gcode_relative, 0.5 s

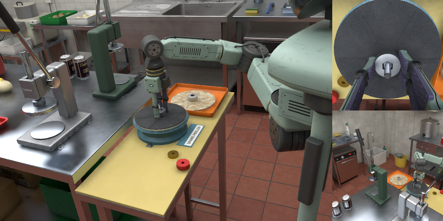R 711 77 91, 0 0 -100, 39 -92 0, 39. Camera -129 746 670, 68 -56 -48, -68 -73 -10

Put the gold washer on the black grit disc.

G91 G1 X0.3 Y-0.1 Z-2.3 A0.0 B0.0 C0.0 S52.7
